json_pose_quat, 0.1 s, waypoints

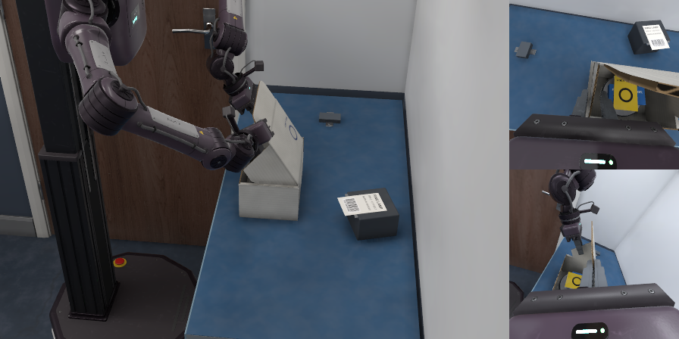R 458 -119 290, 14 96 -23, 85 1 53, 2. L 454 80 178, 60 1 -80, 4 -100 2, 22. Base. Camera 641 -1725 1351, -10 80 -60, 99 12 0
{"right": {"position": [0.458, -0.119, 0.290], "rotation": [0.254, -0.422, -0.663, -0.564], "gripper": 0.002}, "left": {"position": [0.454, 0.080, 0.178], "rotation": [0.005, 0.948, 0.025, 0.316], "gripper": 0.022}, "base": [0.000, 0.000, 0.000]}

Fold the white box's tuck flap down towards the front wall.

{"right": {"position": [0.458, -0.119, 0.289], "rotation": [0.254, -0.423, -0.662, -0.564], "gripper": 0.000}, "left": {"position": [0.444, 0.079, 0.188], "rotation": [0.004, 0.947, 0.027, 0.319]}, "base": [0.001, 0.000, 0.000]}
